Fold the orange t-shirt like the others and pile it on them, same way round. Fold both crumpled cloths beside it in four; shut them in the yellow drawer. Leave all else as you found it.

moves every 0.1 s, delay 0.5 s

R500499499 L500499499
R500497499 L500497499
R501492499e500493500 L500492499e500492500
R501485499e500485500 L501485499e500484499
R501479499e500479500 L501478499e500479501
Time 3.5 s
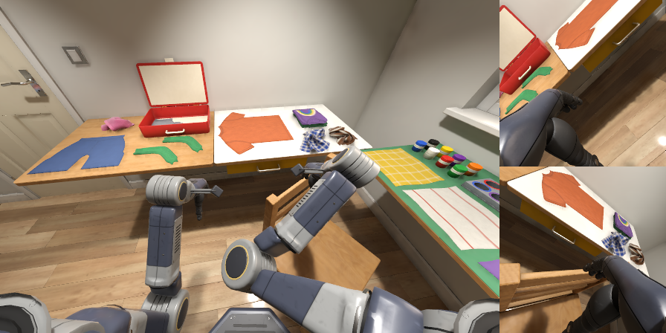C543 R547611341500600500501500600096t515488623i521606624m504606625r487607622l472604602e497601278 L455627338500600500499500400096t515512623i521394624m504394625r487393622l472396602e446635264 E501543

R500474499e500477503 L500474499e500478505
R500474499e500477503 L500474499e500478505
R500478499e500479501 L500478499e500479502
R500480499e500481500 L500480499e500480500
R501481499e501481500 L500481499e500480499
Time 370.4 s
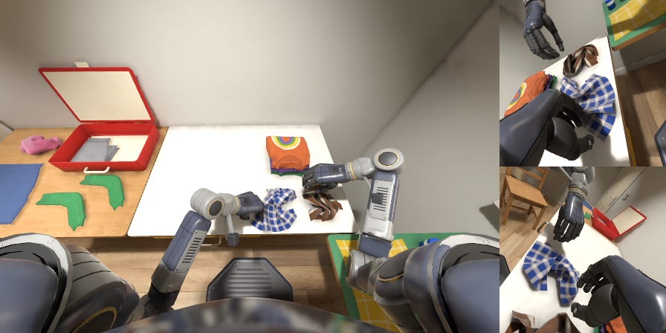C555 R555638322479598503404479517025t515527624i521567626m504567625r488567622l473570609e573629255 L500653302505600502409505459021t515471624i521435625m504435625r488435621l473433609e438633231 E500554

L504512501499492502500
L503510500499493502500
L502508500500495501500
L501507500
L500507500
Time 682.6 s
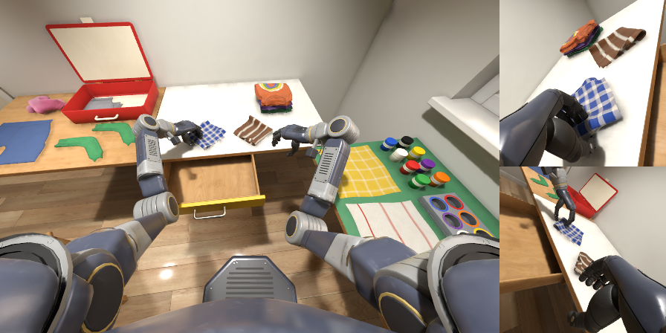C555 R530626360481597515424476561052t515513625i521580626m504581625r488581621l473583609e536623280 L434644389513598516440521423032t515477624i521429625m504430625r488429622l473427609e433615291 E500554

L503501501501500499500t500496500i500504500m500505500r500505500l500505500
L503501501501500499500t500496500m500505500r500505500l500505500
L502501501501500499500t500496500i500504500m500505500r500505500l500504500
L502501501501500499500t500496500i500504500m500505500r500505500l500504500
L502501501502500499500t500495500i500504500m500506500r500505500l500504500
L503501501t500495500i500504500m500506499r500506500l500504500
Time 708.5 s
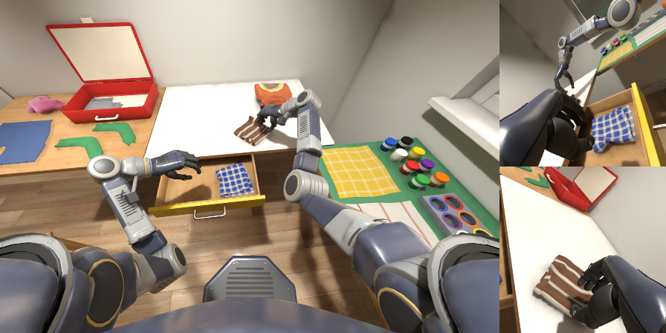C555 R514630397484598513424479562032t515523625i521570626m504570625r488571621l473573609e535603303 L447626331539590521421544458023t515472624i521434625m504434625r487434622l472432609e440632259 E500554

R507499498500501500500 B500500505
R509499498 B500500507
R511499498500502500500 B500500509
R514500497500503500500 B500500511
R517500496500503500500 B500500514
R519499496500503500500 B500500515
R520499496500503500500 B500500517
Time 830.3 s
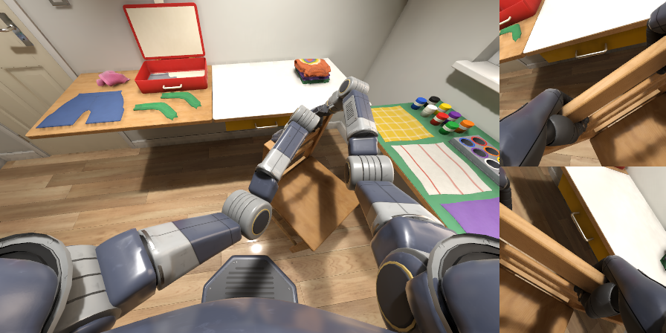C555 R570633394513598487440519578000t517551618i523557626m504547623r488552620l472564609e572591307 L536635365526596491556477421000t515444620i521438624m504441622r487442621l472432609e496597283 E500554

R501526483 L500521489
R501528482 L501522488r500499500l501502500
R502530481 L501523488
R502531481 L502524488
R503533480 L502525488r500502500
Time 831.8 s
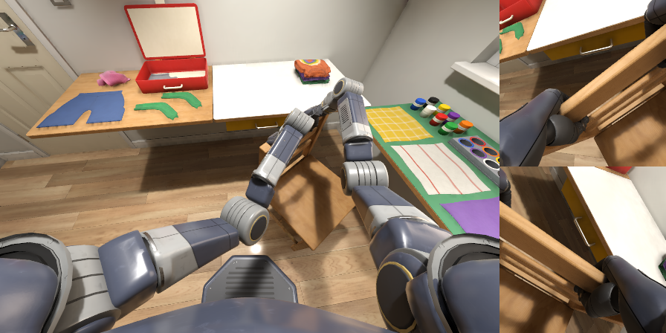C555 R566632393516598489440518578000t516552618i523556626m503546622r488551620l471564609e572595307 L532636364525596490556477420000t515443619i520437625m504440622r488443621l472433609e495601282 E500554

R503495493 L501495496r500503499
R507493489499502500500 L504492493502499499500
R508492486498502501500 L505489491r500499500l501502500
R508492485 L505487491502498498500
R508493485497502500500 L504486492
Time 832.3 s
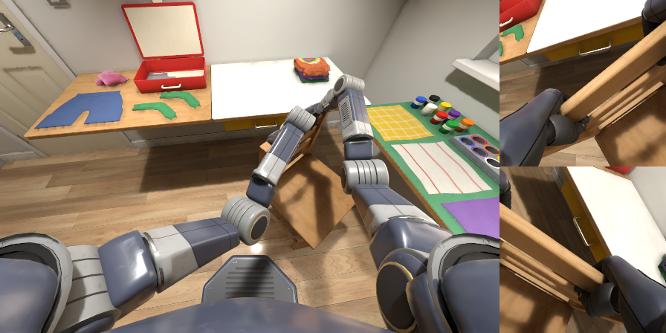C555 R564631393516598489439518577000t516552618i523557626m503546622r488552620l472564609e570594305 L531635363524597490556478420000t515443619i521438625m504440622r488441621l472433609e494600280 E500554

R508493485 L503485492r500502500
R507493484496502500500 L503484492502498497500
R507493484495502500500 L503483492
R508493484 L503482492r501500500l500502500
R508493484494503499500 L503482492501498497500
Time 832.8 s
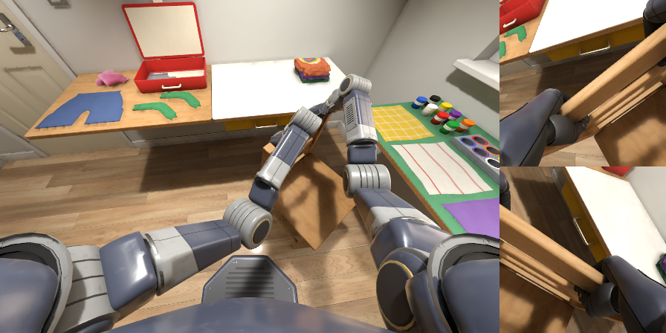C555 R567629390515598490439517577000t516552618i523557626m503547622r488552620l472565609e572596303 L534632359523597491557479421000t515443619i522438625m504440622r488443620l472432609e495600278 E500554

R508493484493503499500 L503481492502498497500r500501500
R507493483 L503481492r500503499
R507492483494502499500t503517491i496474489m502493497l500497500 L503481491501498498500
R506491484494501499500 L504481490
R506490485495501498500 L505483489501498497500l501503500
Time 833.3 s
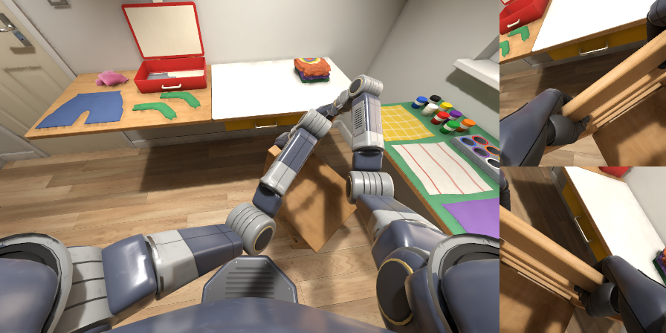C555 R570627385513599491439516578000t516553618i523558626m503547622r488552621l472565609e574600299 L537630355524597493558480421000t515443619i522437625m504440622r488442621l472431609e497601275 E500554

R505487486 L506485488
R505486487494502495500 L506487487501498496500
R505486487 L507487486501498496500t504480487i499521493l502503499
R505488485495501495500 L507488486501498497500
R505489485 L506487486
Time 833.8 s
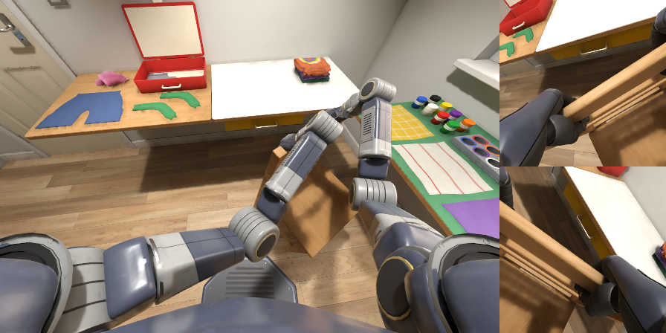C555 R575625377510599489440514578000t517554617i523560627m505548623r488553621l472566609e576603295 L540626349522597495559482421000t515443619i522436625m504440622r488440621l471429609e498601272 E500554

R504489485494501496500 L505487486501499498500
R504488485495501496500 L505487486
R505487485496501496500 L506487486502498498500
R506487485 L507487485502498498500
R506487485495501496500 L507487485
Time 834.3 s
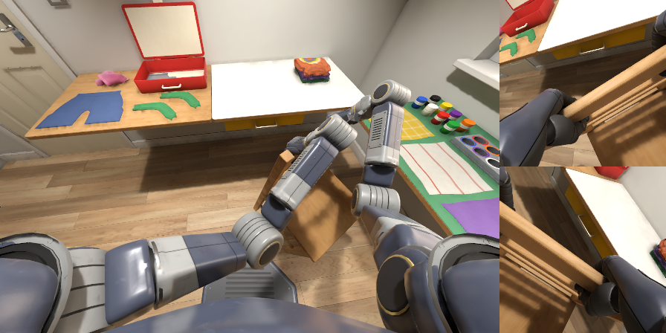C555 R580623371509599490440513579000t517554617i523561627m505549624r488554621l472566610e578606292 L545624343522597497559484421000t515442619i522435625m504440622r488439622l472428609e500601268 E500554

R506488485495501496500 L507488485501499498500
R506489485 L506488486502499498500
R505488485495501496500 L506488486
R505488486496501496500 L506489486
R505489486496501496500 L506490486502499499500
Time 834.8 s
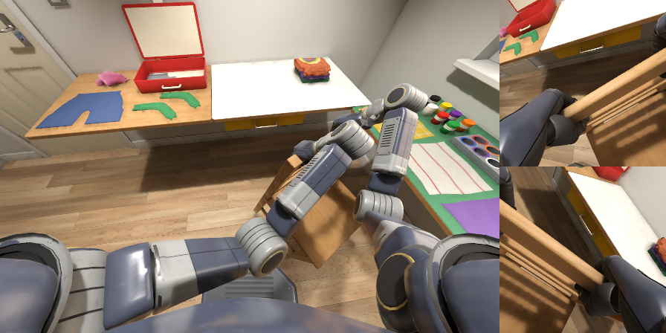C555 R584621364507599491440511579000t517554617i523561627m505549624r488554621l472566610e580609288 L549621337521598498559486421000t515443619i522435625m504440622r488439622l472427609e502600265 E500554

R505491486 L506491486
R505491486496501496500 L506491487
R504491487 L505491487
R504491487496501496500 L505491487502499498500
R504491487 L505491487
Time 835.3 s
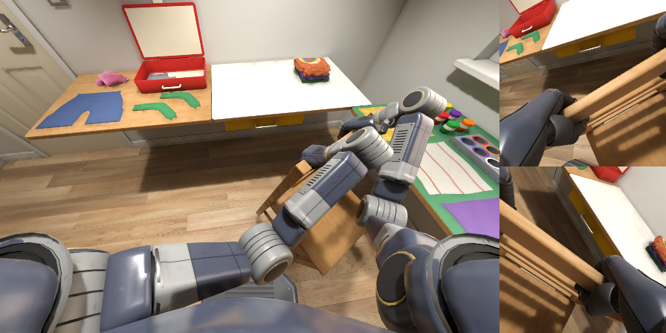C555 R588619357506600492440510579000t517554617i523561627m505549624r488554621l472566610e582611285 L553619330521598499559487420000t515443619i522435625m504441622r488440621l472428609e504599262 E500554

R505491487496501496500 L505492487502499499500
R505491488496501497500 L505491488
R504491488 L505491488
R504491488496501496500 L504491488
R504491488 L504492488502499499500
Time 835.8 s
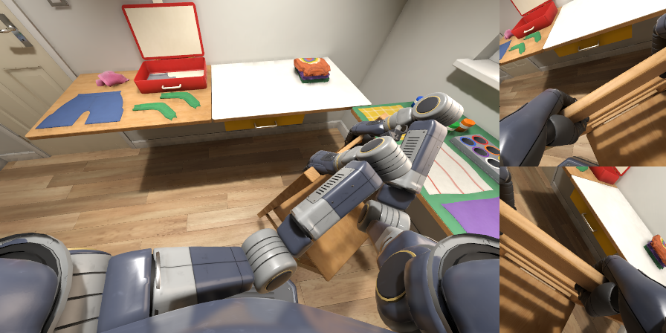C555 R592618351505600494439508579000t517554618i523561627m505549624r488554621l472566610e583612282 L558619324519598501559489420000t515443619i522435625m504441622r488440621l472428609e505599259 E500554

R504491488496501496500 L504492488
R503491489497501497500 L504492489e500497500
R501491492 L501492493
L498492497
hold
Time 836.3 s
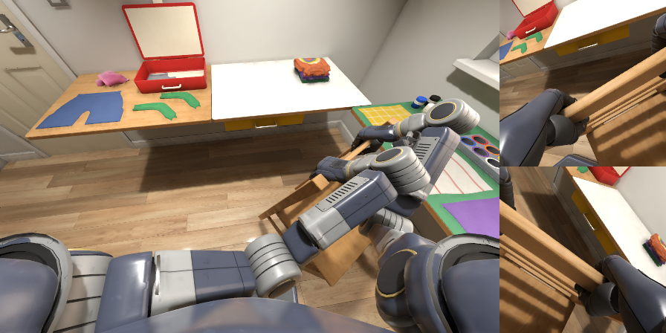C555 R596618345504600495439507579000t517554618i523561627m505549624r488554621l472566610e584614279 L561618318518598502559490420000t515443619i522435625m504441622r488440621l472428609e506597256 E500554

hold
L498492498 B497497500
B488490500
B477482500
B474480500
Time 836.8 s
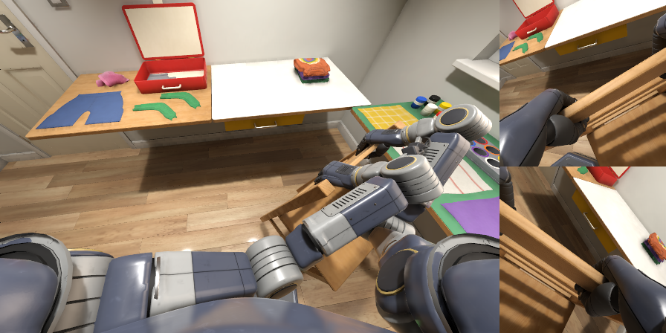C555 R599618342504600495439506579000t517554618i523560627m505549624r488554621l472566610e584615277 L564618314518598502559491420000t515444619i522436625m504441622r488440621l472428609e507597255 E500554

L501492493501499498500 B481485500
hold
hold
Rt502518489l501496499 Lt505476485
hold
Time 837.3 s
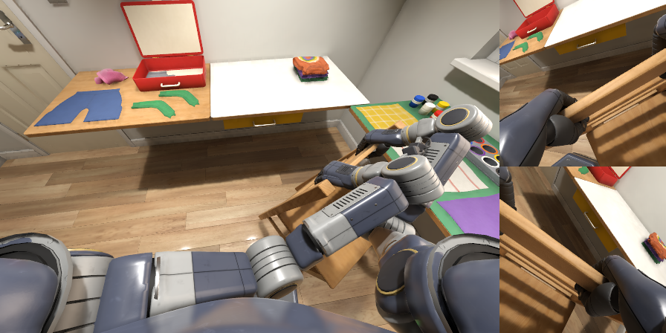C555 R599618341503600496439506579000t517554617i523561627m505549624r488554621l471566610e586615275 L564618314518598503559491420000t515443619i522435625m504441622r488439622l472428609e508597254 E500554

hold
hold
Lt505478486r500505498
hold
hold
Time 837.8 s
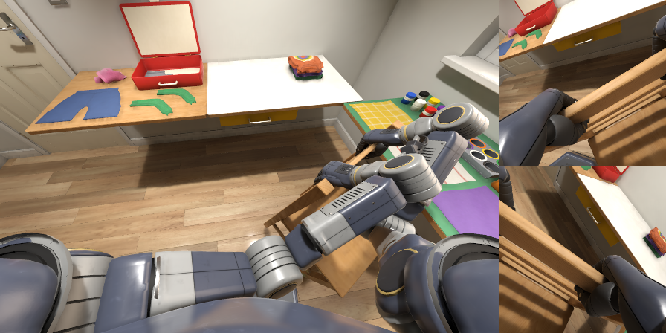C555 R599619342505600493440509579000t517553618i523559627m505548623r488553621l472565609e585614277 L564618315519598502559490420000t514446620i522437625m504442622r488441621l472429609e507597255 E500554

hold
R498494498499500499500 L498497498501500500500
R499499498 L498502498
R499502498 L498504499
R498500499 L498502499
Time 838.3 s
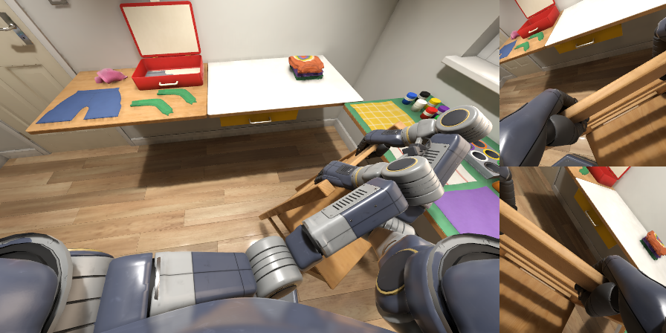C555 R599618342503600496439505579000t517554618i523561627m505549624r488554621l472565609e584615277 L564618315518598504560492420000t515444620i522435625m504441622r487440621l473427609e506597255 E500554

R498497499497501497500 L498499498
R499496498 L498499497
R498498499 L499500497
L498500498
R498499499 L498501498
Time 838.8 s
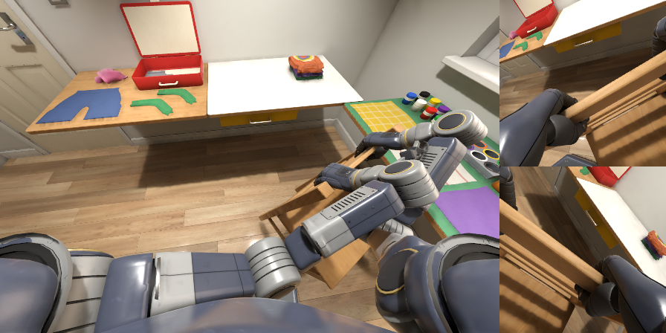C555 R599622342502600497439503579000t517553618i523560627m505548624r488553621l472565609e583616276 L564621315517598504559493420000t515444620i522435625m504441622r487440621l472428609e506598255 E500554

R497499499 L497501498t503478487l500503500
R496499500495501496500 L495501500499499499500
R494500502495501495500 L494501502
R492500505 L492502505498499498500
R489501508495501496500 L489503508
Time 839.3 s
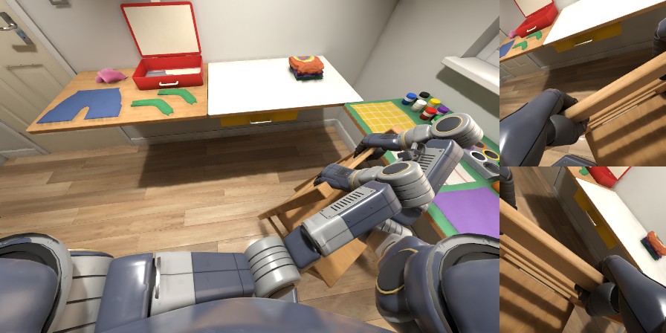C555 R600623343501600498439502579000t517553618i523560627m505548624r488553621l472565609e584617276 L565622316518598505559493420000t515444620i522436625m504441622r487441621l473428609e506598256 E500554

R488501510495501495500 L488503510498499498500i498522492r501504499
R488501510495501495500 L487504510497499498500
R488501510495501496500 L487504510
R488501510495501496500 L487504511498499499500
R488501510 L487504510498499498500
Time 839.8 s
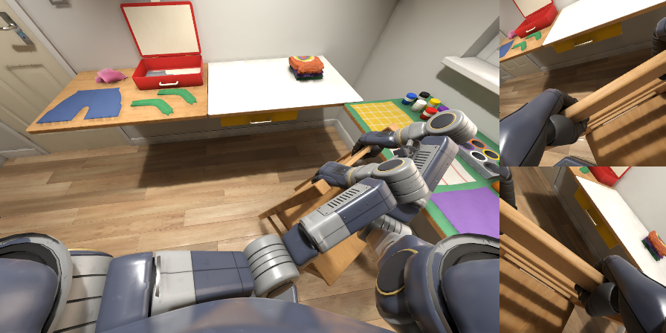C555 R598623346502600497439504579000t517553618i523560627m505548624r488553621l472565609e583616277 L563623318519598504559492420000t515444620i522435625m504441622r487440621l472428609e506599257 E500554

R487501509496501496500 L487504510498499498500
R487502509496501495500 L487504510498499499500
R488502509495501496500 L488505510498499499500
R488502509 L488505510498499498500
R488503509496501496500 L488505511498499498500
